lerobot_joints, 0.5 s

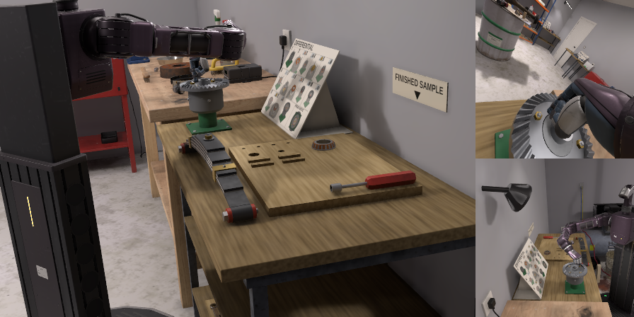R joints 78 31 -79 74 123 -68 -59, 518 -18 180, -12 20 -97, -7 98 21, 0, tips 18 37 67, 15 40 105, 5 37 62, -8 34 56, -19 33 50. Torso joints 698. Base. Camera -940 -1317 514, 75 59 -31, 60 -80 -7
{"j1.pos": 78.4, "j2.pos": 31.2, "j3.pos": -78.7, "j4.pos": 74.3, "j5.pos": 123.0, "j6.pos": -68.4, "j7.pos": -58.6, "grip.pos": 0, "thumb_x.pos": 17.9, "thumb_y.pos": 36.9, "thumb_z.pos": 67.4, "index_x.pos": 14.8, "index_y.pos": 39.9, "index_z.pos": 104.6, "middle_x.pos": 5.3, "middle_y.pos": 36.8, "middle_z.pos": 62.3, "ring_x.pos": -8.4, "ring_y.pos": 33.8, "ring_z.pos": 55.7, "little_x.pos": -19.0, "little_y.pos": 32.7, "little_z.pos": 49.8, "t1.pos": 698.0, "forward.pos": 0.0, "left.pos": 0.0, "turn_left.pos": 0.0}

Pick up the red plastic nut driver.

{"j1.pos": 78.4, "j2.pos": 31.2, "j3.pos": -78.7, "j4.pos": 74.3, "j5.pos": 123.0, "j6.pos": -68.4, "j7.pos": -58.7, "grip.pos": 76, "thumb_x.pos": 12.8, "thumb_y.pos": -4.6, "thumb_z.pos": 104.9, "index_x.pos": 18.6, "index_y.pos": 85.4, "index_z.pos": 105.6, "middle_x.pos": 4.7, "middle_y.pos": 78.5, "middle_z.pos": 104.9, "ring_x.pos": -8.3, "ring_y.pos": 33.9, "ring_z.pos": 56.0, "little_x.pos": -18.0, "little_y.pos": 32.7, "little_z.pos": 49.8, "t1.pos": 698.0, "forward.pos": 0.0, "left.pos": 0.0, "turn_left.pos": 0.0}
